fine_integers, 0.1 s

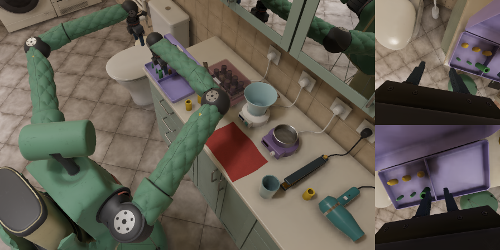R 767 274 920, 14 -4 -99, -32 -95 0, 30. L 815 513 973, 8 -1 -100, -20 -98 0, 60. Base. Camera 14 -596 1990, 42 40 -81, 66 -75 -3
76746,27354,91994,30708,-5095,2207,3043,81505,51286,97264,31186,-3209,1305,5955,0,0,0

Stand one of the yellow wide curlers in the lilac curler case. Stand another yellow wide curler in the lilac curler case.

76099,21016,92195,30568,-5770,2189,6043,80256,45638,96701,31137,-3405,1424,5955,3,1,1
